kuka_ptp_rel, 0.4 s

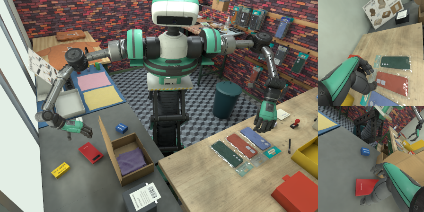R joints 50 83 -73 70 124 -89 -128, 303 -520 115, -3 0 -100, -29 96 0, 87, tips 15 -4 125, 21 98 125, 4 98 126, -13 99 121, -28 99 105. L joints 64 99 -75 116 96 -43 -6, 398 381 219, -7 -5 -100, -93 37 5, 28, tips 15 -25 124, 21 -69 125, 4 -68 125, -12 -69 122, -28 -70 109. Torso joints 353. Base. Camera 999 -169 869, -77 8 -63, 9 100 2

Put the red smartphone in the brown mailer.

R: PTP_REL {A1 1.50, A2 -8.35, A3 0.30, A4 -4.58, A5 -7.87, A6 -5.11, A7 -8.96}
R: GRIP(87.9)
L: PTP_REL {A1 0.00, A2 -0.06, A3 0.02, A4 -0.01, A5 -0.07, A6 -0.04, A7 0.08}
L: GRIP(28.1)
